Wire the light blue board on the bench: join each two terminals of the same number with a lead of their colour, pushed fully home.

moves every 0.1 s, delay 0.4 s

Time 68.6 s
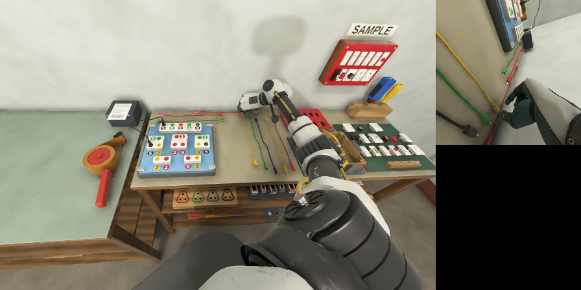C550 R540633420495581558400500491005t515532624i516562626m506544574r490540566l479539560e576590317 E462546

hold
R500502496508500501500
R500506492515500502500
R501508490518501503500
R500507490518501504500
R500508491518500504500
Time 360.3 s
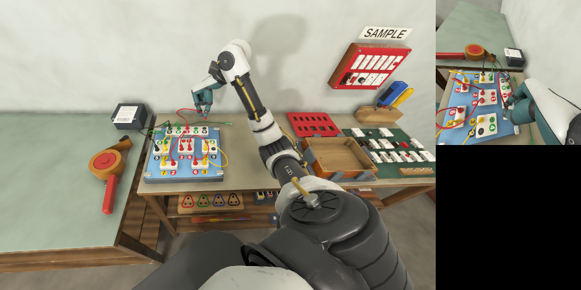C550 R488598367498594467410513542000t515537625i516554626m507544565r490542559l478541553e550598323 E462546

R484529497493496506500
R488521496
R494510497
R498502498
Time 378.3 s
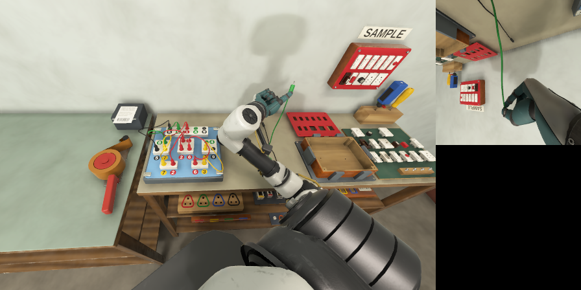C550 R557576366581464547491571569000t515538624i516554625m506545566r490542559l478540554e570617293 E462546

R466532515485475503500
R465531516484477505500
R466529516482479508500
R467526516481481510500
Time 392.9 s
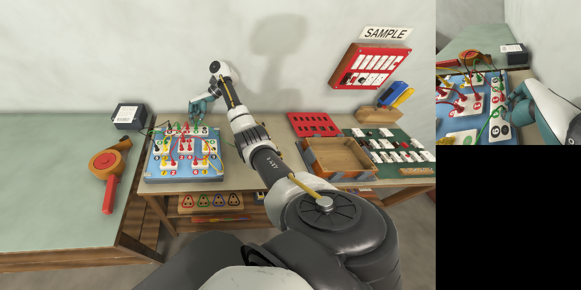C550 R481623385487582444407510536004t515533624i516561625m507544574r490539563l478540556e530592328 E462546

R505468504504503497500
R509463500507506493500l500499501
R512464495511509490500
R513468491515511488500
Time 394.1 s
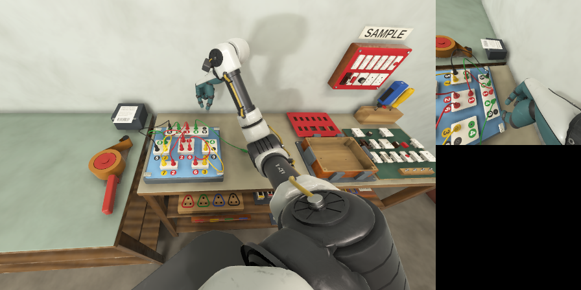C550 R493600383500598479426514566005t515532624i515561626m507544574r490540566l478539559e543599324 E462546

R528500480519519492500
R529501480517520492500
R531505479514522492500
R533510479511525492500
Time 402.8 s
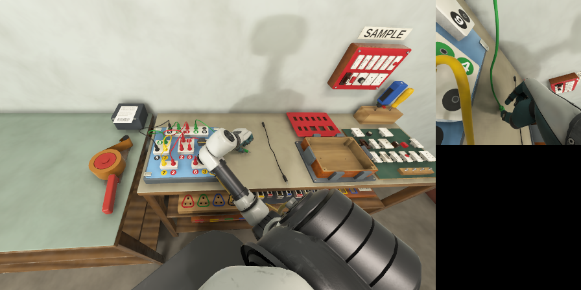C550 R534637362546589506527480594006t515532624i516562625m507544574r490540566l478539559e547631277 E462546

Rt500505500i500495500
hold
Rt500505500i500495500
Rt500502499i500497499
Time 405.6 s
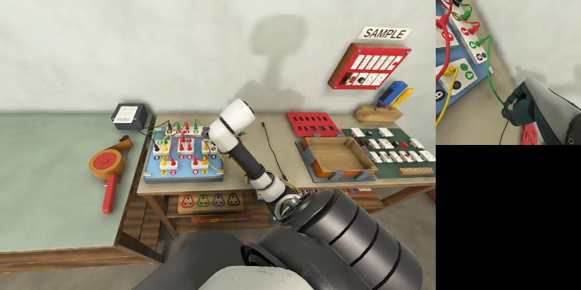C550 R525615365539591512470500595000t515537624i516555626m507544568r491541561l479540555e559621296 E462546

R487483497479488509500m500500498l500501499
R488485495478488511500
R488488494478489514500
R486492495479491517500
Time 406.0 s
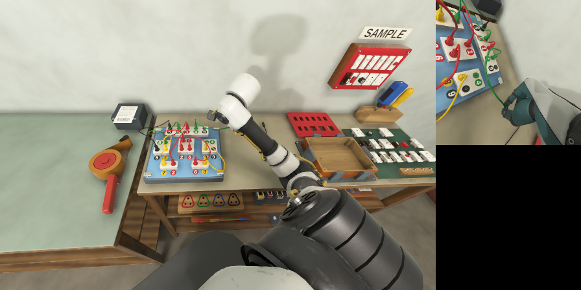C550 R519611367531595498447519583000t515538624i516555625m507544568r490541560l478540554e568607309 E462546

R483496497481492519500
R483500500482492521500
R484503503483493523500
R484507503484495523500
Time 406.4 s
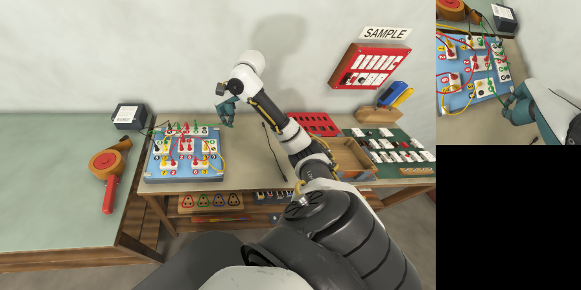C550 R514606365520594473430534563000t515538624i516555625m507544566r490542559l478541554e572593318 E462546

R483511502484495523500
R483517501485496524500
R484521501487497523500
R485522500491498515500
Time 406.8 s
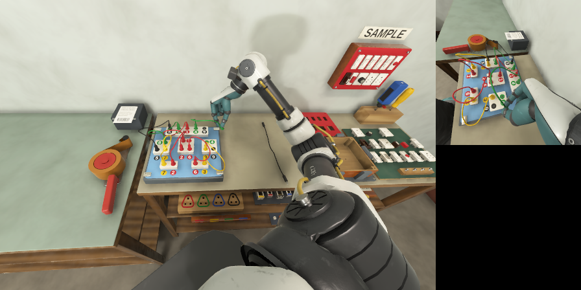C550 R506605364499586449415526546000t515538624i516555625m507544566r490542559l478541554e573590320 E462546

R486518499496499507500
R491509498
hold
hold
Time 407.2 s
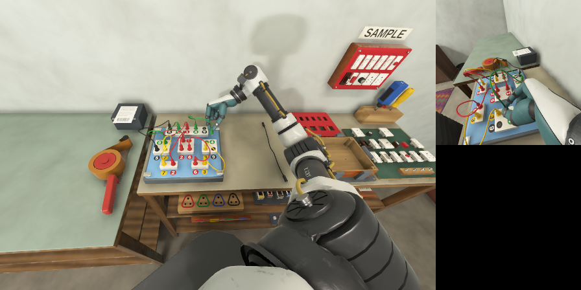C550 R499612364476568431407504537000t515538624i516555625m507544566r490542559l478541554e567595319 E462546

hold
hold
hold
R500501499497500499500
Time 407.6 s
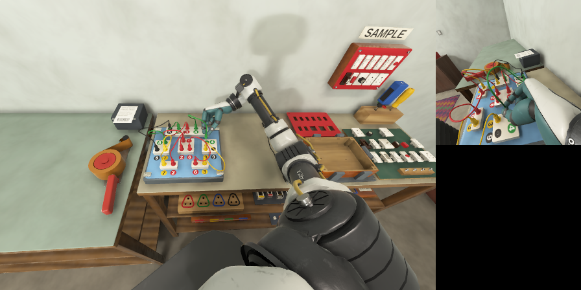C550 R495617364472564428407500536000t515538624i516555625m507544566r490542559l478541554e563598319 E462546

R500504499495500498500
R500505499
R500504499
R501504498500500500500
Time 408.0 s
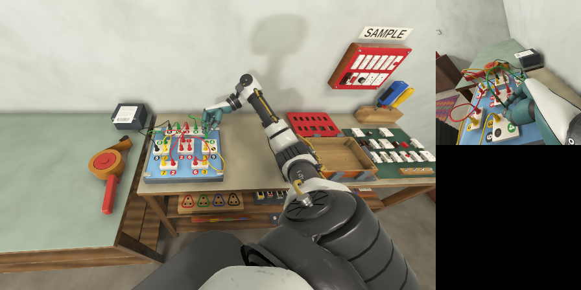C550 R495617364473564428407500536000t515538624i516555625m507544566r490542559l478541554e563598319 E462546

R500504498
R500502499
hold
hold
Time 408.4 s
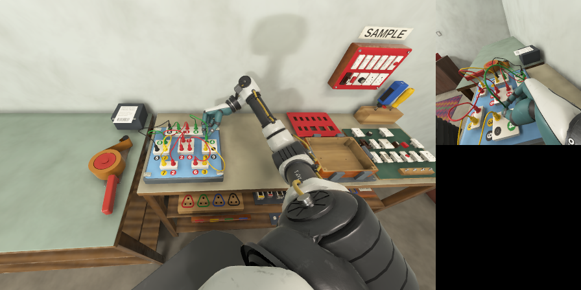C550 R495620364474561426407503536000t515538624i516555625m507544566r490542559l478541554e561599319 E462546

hold
hold
R500502498t501509498i502491497m500500499r500501499l501500499
R500506499t501510497m500501498r500501498l500500498
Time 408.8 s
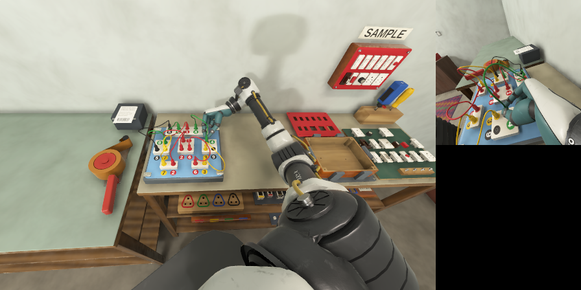C550 R495621364473561425407503536000t515538624i516555625m507544566r490542559l478541554e560600319 E462546

R500507499i501490497
R499505498m500501498r500501498
R500505498
R501506499
R501506500
R501506500
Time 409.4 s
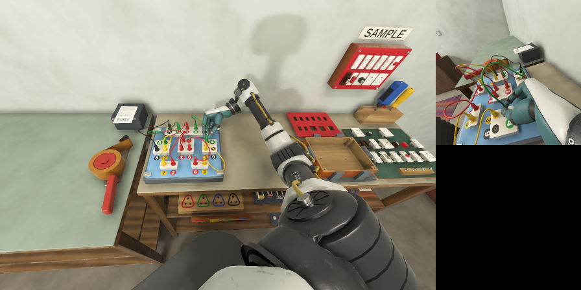C550 R495623365473561425407503536000t517538624i517555626m507545564r490543557l478541552e560600319 E462546

R501507500t498508498i501493498
R501509500m500499502r500499501l501500501
hold
Rm500499502r500499502
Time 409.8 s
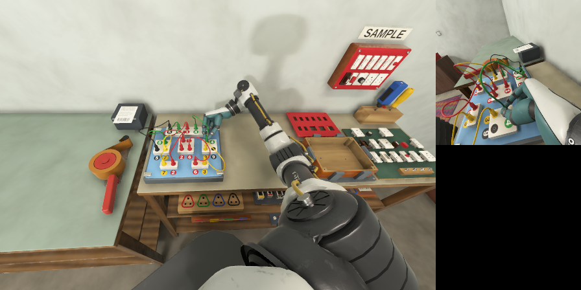C550 R495624365473561425407503536000t517538624i516554626m507545563r490543556l478541551e559601319 E462546

hold
hold
R501505499
R500502498
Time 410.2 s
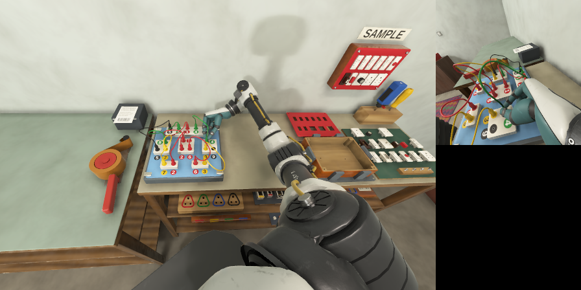C550 R495625366473561425407502536000t519537625i517553626m507544565r490542558l479541552e558601320 E462546

R500500498
R500498498
R499497498t498510497i501493497m500500501r500500501l500499501
R499497499
Rt499506498i501496498m500500502r500500502l500500502
Rt499500499i500503500m499501504r500499505l500500502
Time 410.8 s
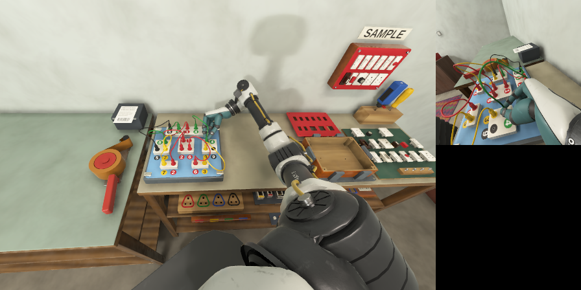C550 R495624366473561425407503536000t518537625i517553626m507544565r490542558l479541552e558601319 E462546

Rt498496499i499508500m499500505r500500504l501499505
Rt499496499i499508500m500500504r499500503
R500498498t499496500m500500502r500500502l501499503
R500497499t499498500m500500502l500500502
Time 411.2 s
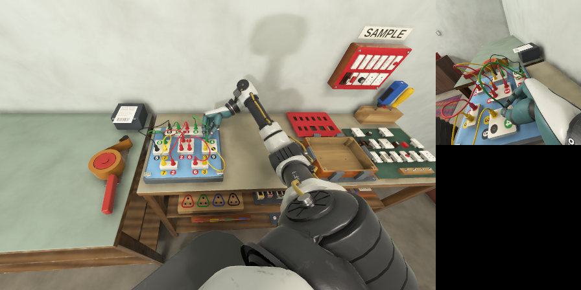C550 R495624365474561425407503536000t517537625i516553625m507544566r490542559l478540554e558601319 E462546

R502492503r500499501l500500501
R504485508r500499501
R505478508503503503500m500499501
R506473503506505505500
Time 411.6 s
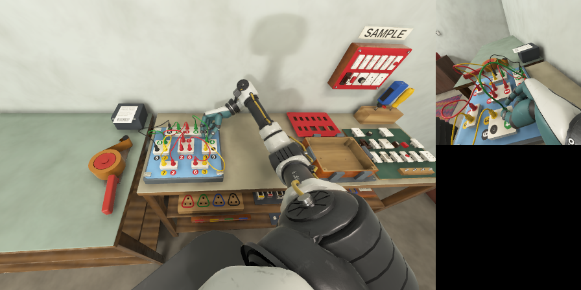C550 R495624365473561425407503536005t515533624i516561625m506544572r490542564l479539558e559601319 E462546

R504468492508506504500
R501465482509505501500
R497468476506503497500
R495472476502502493500
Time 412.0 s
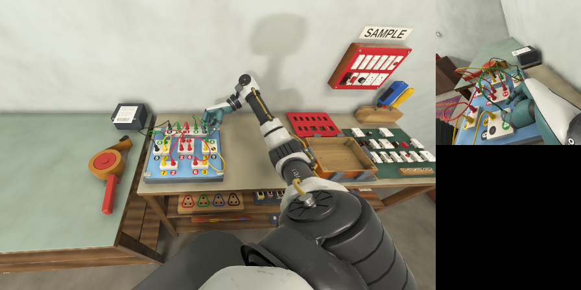C550 R496619368471562427407501537006t515532624i516562625m506544573r490540566l479539559e560598320 E462546

R495478481
R497483486
R499490492
R500495496500500500500i500499500
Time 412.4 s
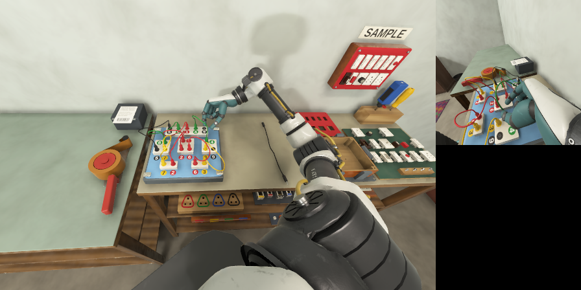C550 R496606363466569436410496543005t515532624i516562625m506544574r490540566l479539559e575590317 E462546

hold
Ri500498500
B500499499
B497495492
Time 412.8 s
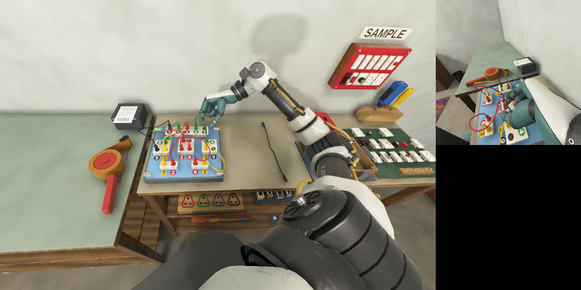C550 R495600357469571437410500544006t515532624i515562625m506544574r490540566l479539559e581585317 E462546

Ri500498500 B492486481
B487478469
Ri500497499 B484473462
B484473462
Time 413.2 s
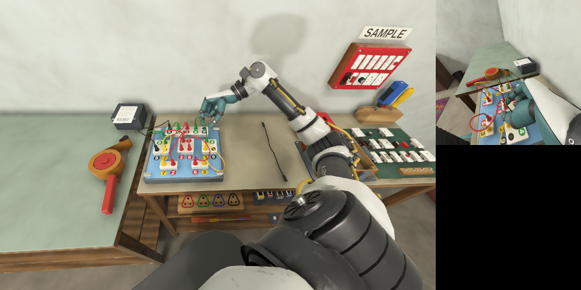C550 R495600357469571437410500544006t515532624i515562626m506543574r490540566l479539559e581585317 E462546

Ri503481497 B487477468
Ri505460496 B492485479
R501496496501500500500t500490501i506453499 B501502502
Rt501481500i501511499
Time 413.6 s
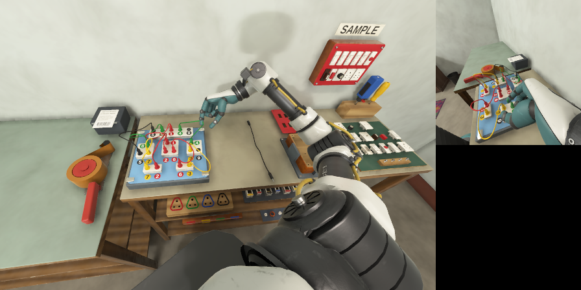C551 R496600357469571436410500544013t515532624i513577628m506543574r490540566l479539559e583584316 E462546

Ri499524502
Ri499520501
Rt500496500
Ri500503500
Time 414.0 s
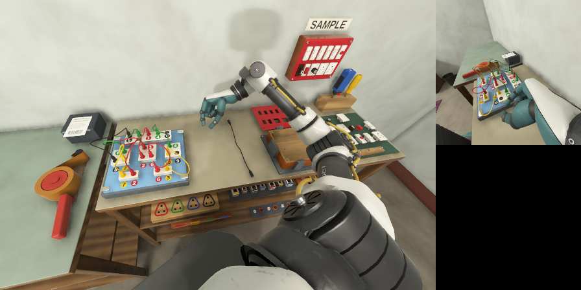C550 R494600356470571436410501544005t514530624i516556624m506543574r490540566l479539559e578586316 E462546

hold
hold
R497498498500500500500
R499498498
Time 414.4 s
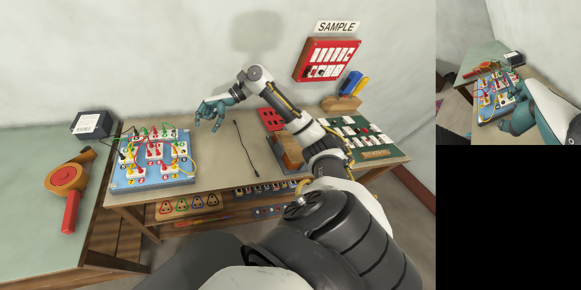C550 R495602356470570435410502544033t515513624i515580625m506543574r490540566l479539559e580587316 E462546

R500498499
hold
hold
hold
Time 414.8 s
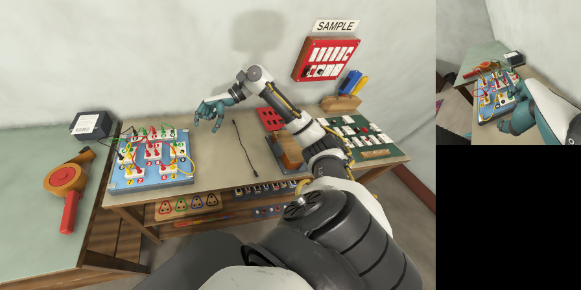C550 R494602356470570435410502544035t515512624i515581625m506543574r490540566l479539559e579588316 E462546

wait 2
B498496497
B496490491
B494487488
B495491491
